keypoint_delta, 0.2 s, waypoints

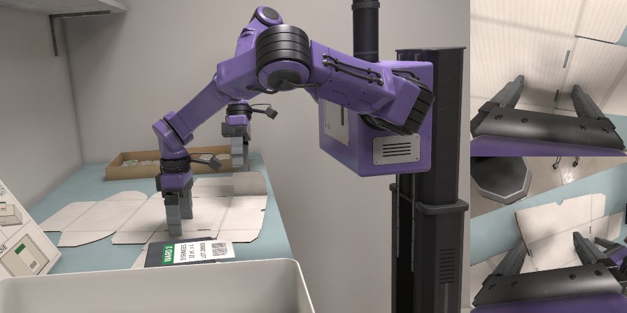R -7 293 1196, -5 92 -38, -12 -39 -91, 93. L -150 376 1027, -1 100 0, -14 0 -99, 94. Base. Camera 391, -2 22 98, 100 7 0

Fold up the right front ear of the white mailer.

R495520480498503484497483483 L499509500502500496502500505 B500500500
